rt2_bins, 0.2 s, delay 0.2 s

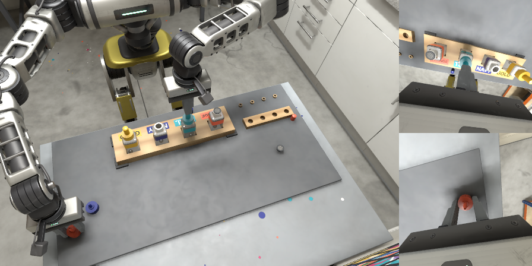R 624 -303 25, 12 0 -99, 1 -100 0, 32. L 429 71 153, 2 -1 -100, 2 -100 1, 0. Base. Camera 869 -47 763, -50 18 -85, 31 95 2

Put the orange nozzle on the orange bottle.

0 125 134 145 128 127 128 204 128 128 142 128 128 128 254 128 128 128
